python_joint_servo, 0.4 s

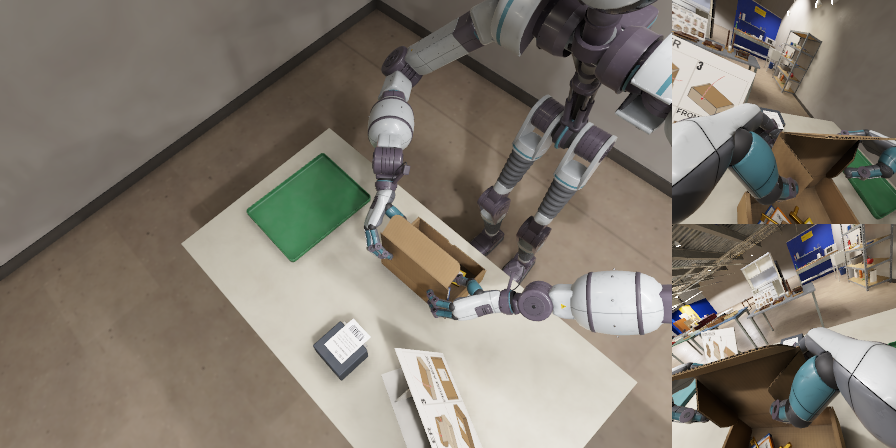R joints 30 43 -32 116 44 -40 71, 646 -72 976, 10 82 -56, 99 -14 -2, 51, tips 21 22 153, 29 93 154, 6 93 153. L joints 93 60 -110 110 24 -4 119, 646 102 978, -7 -82 -57, -100 7 2, 55, tips 21 -18 153, 30 -94 154, 6 -93 154. Torso joints 539. Base. Camera 1093 352 2291, -25 -41 -88, -74 67 -10
right.servo_j([0.532, 0.742, -0.561, 2.027, 0.769, -0.706, 1.239])
right.gripper.move(0.051)
right.move_thumb(0.021, 0.022, 0.153)
right.move_index(0.029, 0.093, 0.154)
right.move_middle(0.006, 0.093, 0.153)
left.servo_j([1.616, 1.040, -1.923, 1.920, 0.422, -0.068, 2.078])
left.gripper.move(0.055)
left.move_thumb(0.021, -0.018, 0.153)
left.move_index(0.030, -0.094, 0.154)
left.move_middle(0.006, -0.093, 0.154)
torso.move(0.539)
base.move(0.000, 0.000, 0.000)

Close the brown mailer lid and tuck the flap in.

right.servo_j([0.564, 0.800, -0.596, 2.003, 0.905, -0.656, 1.140])
right.gripper.move(0.063)
right.move_thumb(0.022, 0.016, 0.153)
right.move_index(0.029, 0.097, 0.155)
right.move_middle(0.006, 0.097, 0.154)
left.servo_j([1.625, 1.056, -1.938, 1.924, 0.425, -0.053, 2.072])
left.gripper.move(0.070)
left.move_thumb(0.022, -0.007, 0.152)
left.move_index(0.030, -0.097, 0.154)
left.move_middle(0.006, -0.097, 0.154)
